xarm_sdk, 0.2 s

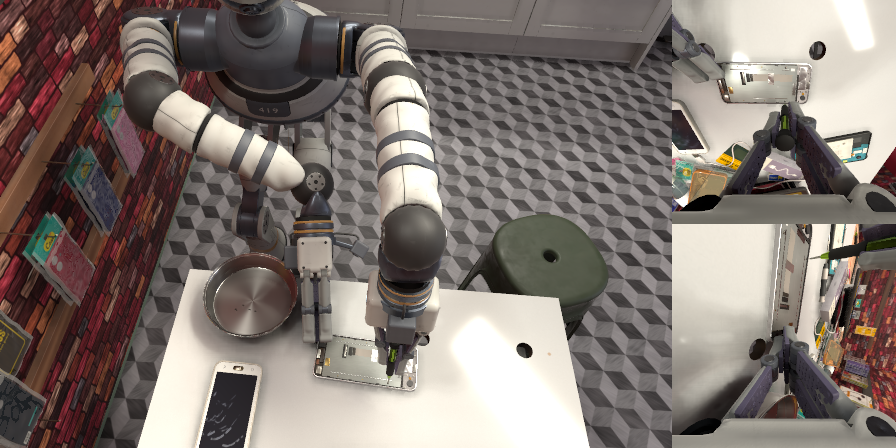R 579 156 23, 82 11 -56, 55 8 83, 0. L 632 266 92, 17 2 -99, 4 100 2, 11. Camera 891 196 745, -59 -3 -81, -8 100 2
right.set_servo_cartesian([579.3, 155.8, 23.4, 123.8, 0.2, 97.9])
right.set_gripper_position(0)
left.set_servo_cartesian([632.4, 265.8, 92.2, 178.6, 9.5, 177.5])
left.set_gripper_position(75)

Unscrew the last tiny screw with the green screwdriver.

right.set_servo_cartesian([579.3, 155.7, 20.4, 124.2, 0.3, 97.9])
left.set_servo_cartesian([631.4, 266.2, 91.6, 174.2, 7.8, 148.3])
left.set_gripper_position(2)
